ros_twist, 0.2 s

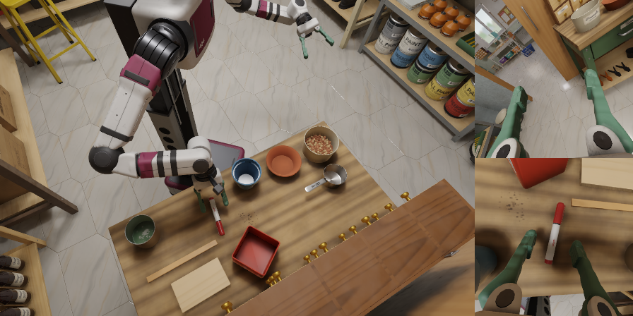R 258 -433 939, 28 -42 -87, -83 -56 0, 60. L 477 309 993, 63 -71 -31, -78 -55 -31, 100. Camera 420 -699 1831, -13 45 -88, 96 28 -1

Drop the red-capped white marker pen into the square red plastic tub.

right_twist: {linear: {x: -0.008, y: -0.004, z: -0.130}, angular: {x: 0.00, y: 0.01, z: 0.04}}
right_gripper: {position: 0.042}
left_twist: {linear: {x: 0.000, y: 0.000, z: 0.000}, angular: {x: 0.00, y: 0.00, z: 0.00}}
left_gripper: {position: 0.100}
